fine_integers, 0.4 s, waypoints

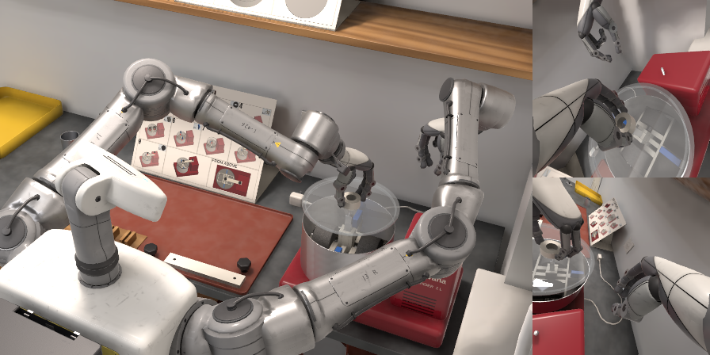R 776 -355 319, 0 0 -100, 53 85 0, 20, tips 16 33 134, 26 69 135, 7 69 135, -11 43 72. L 641 -219 269, 1 0 -100, -89 45 0, 37, tips 14 -21 134, 26 -73 135, 7 -75 135, -11 -47 60. Base. Camera -511 -596 1197, 72 37 -59, 46 -89 1
77573,-35509,31908,8620,30204,-2,1963,1563,3281,13420,2556,6855,13531,718,6874,13517,-1102,4327,7156,64140,-21872,26902,-16489,26678,-19,3719,1368,-2066,13388,2559,-7317,13550,686,-7493,13550,-1068,-4705,6017,0,0,0

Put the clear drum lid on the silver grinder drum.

77582,-35478,31911,8617,30201,-18,1965,1618,3279,13426,2561,6928,13529,712,6908,13517,-1100,4327,7165,64398,-21784,23805,-16428,26581,-51,2217,1268,-4068,12988,2451,-6254,13229,652,-6505,13240,-1066,-4639,6050,0,-3,0
